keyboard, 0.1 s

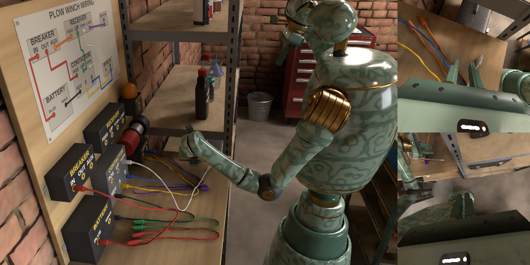R 310 376 1200, -34 94 2, 6 0 100, 6. L -18 723 1032, 1 77 64, 100 1 -2, 24. Base. Camera 794, 0 50 87, 100 0 0

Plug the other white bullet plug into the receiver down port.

R> z2 L> d10 f5 w4 e4
